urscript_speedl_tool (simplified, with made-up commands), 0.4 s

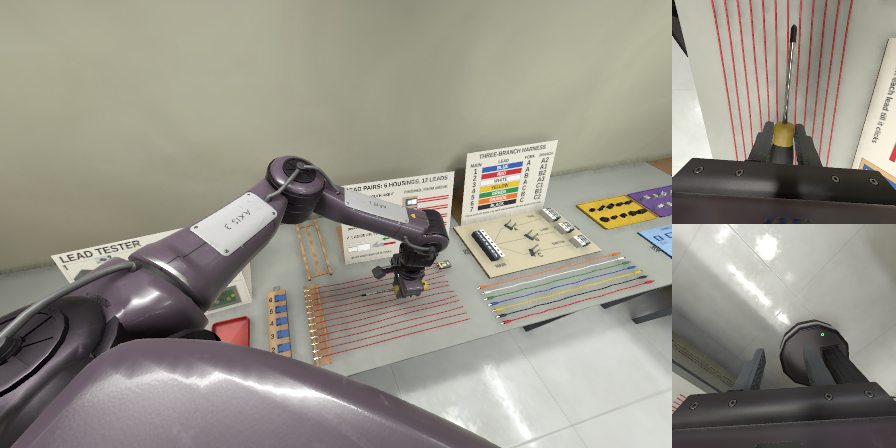R 449 597 -158, 0 100 1, -46 1 -89, 48. L 188 652 281, 0 100 0, -14 0 99, 26. Base. Head 20 50. Camera 757, 0 77 64, 100 0 0

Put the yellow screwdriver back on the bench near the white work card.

right: speedl(in_tool([0.000, 0.000, 0.000, 0.00, 0.00, 0.00]), a=5)
right: rq_move(144)
left: speedl(in_tool([-0.010, 0.056, 0.150, 0.00, -0.01, -0.18]), a=5)
left: rq_move(218)
set_base([0.000, 0.000, 0.000])
set_head([0.00, 0.00])
